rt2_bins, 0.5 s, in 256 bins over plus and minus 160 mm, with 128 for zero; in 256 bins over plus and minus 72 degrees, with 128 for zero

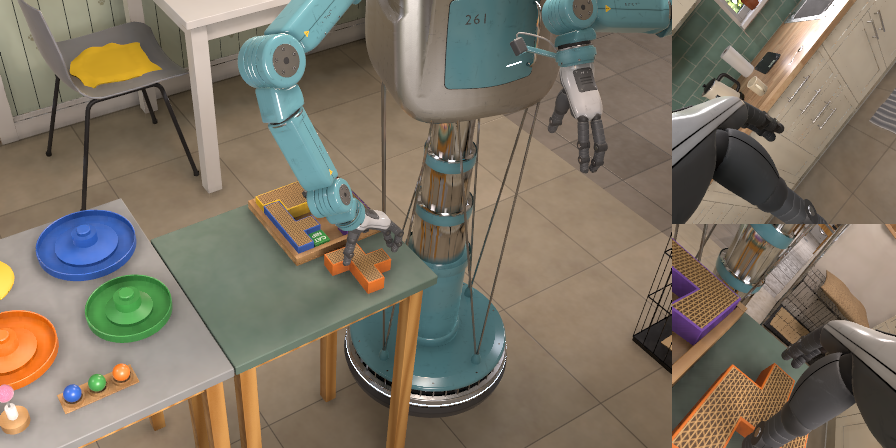R 258 -297 49, 1 0 -100, -18 98 0, 93, tips 15 -7 124, 22 101 126, 4 101 125. L 472 -27 413, 0 0 -100, -100 0 0, 96, tips 15 12 123, 21 -106 124, 4 -106 125. Base. Camera 1440 -773 1237, -71 24 -66, 31 95 1

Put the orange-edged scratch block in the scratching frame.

0 127 128 119 128 129 128 8 128 128 128 128 128 128 128 128 128 128 128 128 128 128 128 0 128 128 128 128 128 128 128 128 128 128 128 128
